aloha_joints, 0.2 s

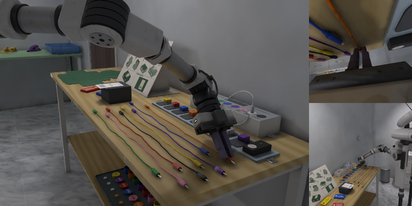R joints 32 93 -125 72 66 -83 -51, 863 -174 22, 12 -70 -71, 99 17 0, 10. Torso joints 682. Base. Camera 537 -773 368, 20 93 -30, 98 -21 0
[0.559, 1.632, -2.188, 1.260, 1.150, -1.444, -0.886, 0.09, 0.682, 0.000, 0.000, 0.000]

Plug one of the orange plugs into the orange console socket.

[0.600, 1.688, -2.102, 1.301, 1.205, -1.474, -0.873, 0.00, 0.682, 0.000, 0.000, 0.000]
